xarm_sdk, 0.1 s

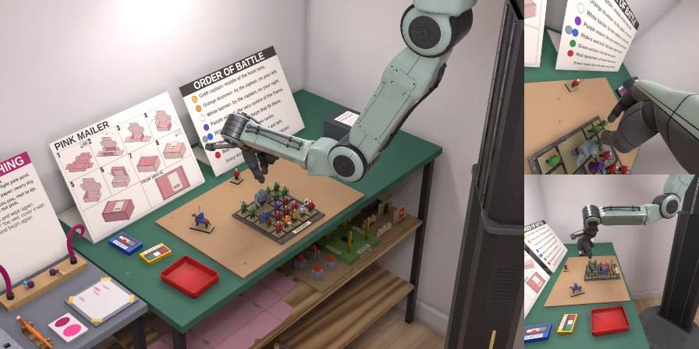R 470 -373 119, -22 -3 -97, -17 -98 7, 9, tips 20 37 148, 21 76 150, 8 53 86, -14 48 78. Base. Camera 287 1518 1370, 8 -83 -55, -100 -9 -1
arm.set_servo_cartesian([469.9, -372.5, 119.2, 175.9, 12.4, -10.9])
arm.set_gripper_position(66)
arm.move_thumb(19.8, 36.5, 148.2)
arm.move_index(21.0, 76.3, 149.9)
arm.move_middle(8.1, 52.7, 86.0)
arm.move_ring(-13.9, 48.1, 78.4)
base.move(0.0, 0.0, 0.0)

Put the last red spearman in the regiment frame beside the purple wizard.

arm.set_servo_cartesian([491.7, -398.0, 119.0, 175.5, 11.9, 5.0])
arm.set_gripper_position(67)
arm.move_thumb(20.1, 36.9, 148.2)
arm.move_index(21.1, 75.4, 149.8)
arm.move_middle(8.1, 52.7, 89.0)
arm.move_ring(-13.9, 48.0, 78.8)
base.move(-0.1, 0.0, 0.0)
